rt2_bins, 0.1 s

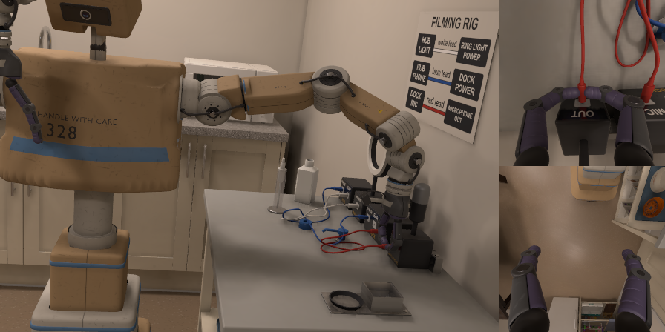R 391 -121 297, 0 0 -100, 0 100 0, 126, tips 0 -74 146, 0 74 147. L 210 720 32, 0 -1 -100, -100 0 0, 4, tips 0 11 129, 0 -10 129. Base. Camera 1356 180 533, -95 15 -26, 13 99 11

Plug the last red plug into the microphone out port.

0 128 128 128 128 128 128 0 128 128 128 128 128 128 129 129 128 128 128 128 255 128 128 128 128 128 128 128 128 128
